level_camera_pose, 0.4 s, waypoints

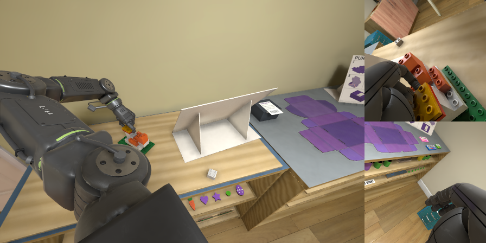R 570 233 -109, 0 100 0, 82 0 58, 81, tips 13 -10 103, 18 89 104, 3 90 105, -11 90 102, -24 88 86. L -250 473 467, 0 100 2, -84 -1 54, 30, tips 13 -13 90, 13 -73 94, 5 -38 52, -8 -36 47, -18 -35 42. Base. Head 55 42. Camera 570, 0 67 74, 100 0 0
R643558223500600500582500558081t500500500i500500500m500500500r500500500l500500500 L438618367500600502416499554030t500500500i500500500m500500500r500500500l500500500 B500500500 E500500

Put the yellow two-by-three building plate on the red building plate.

L438614367500600502416499554034t500506504i500500501m500502506r500503504l500502503
